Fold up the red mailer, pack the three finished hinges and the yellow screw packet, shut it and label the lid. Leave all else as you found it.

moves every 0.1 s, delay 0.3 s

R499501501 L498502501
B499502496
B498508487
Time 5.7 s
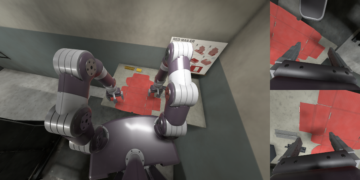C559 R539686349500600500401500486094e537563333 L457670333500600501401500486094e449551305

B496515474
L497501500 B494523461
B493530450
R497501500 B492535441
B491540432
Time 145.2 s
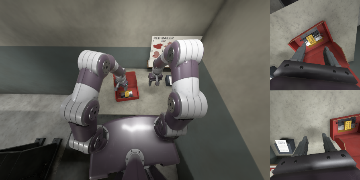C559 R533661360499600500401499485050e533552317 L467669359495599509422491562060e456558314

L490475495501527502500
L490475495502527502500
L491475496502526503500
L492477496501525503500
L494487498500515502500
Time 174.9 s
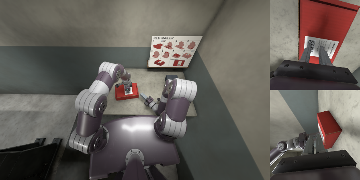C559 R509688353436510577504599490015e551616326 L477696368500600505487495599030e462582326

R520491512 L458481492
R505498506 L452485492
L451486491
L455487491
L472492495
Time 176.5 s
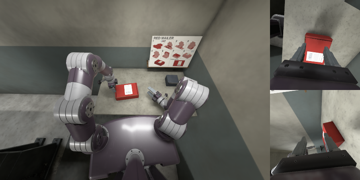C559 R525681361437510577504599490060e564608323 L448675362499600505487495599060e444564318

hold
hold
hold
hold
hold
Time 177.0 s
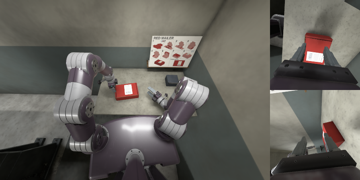C559 R525681361437510577504599490060e564608323 L448675362499600505487495599060e444564318

hold
hold
hold
hold
hold
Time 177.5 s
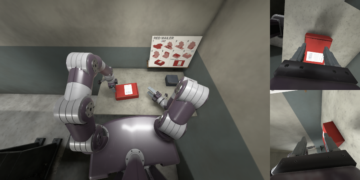C559 R525681361437510577504599490060e564608323 L448675362499600505487495599060e444564318

done
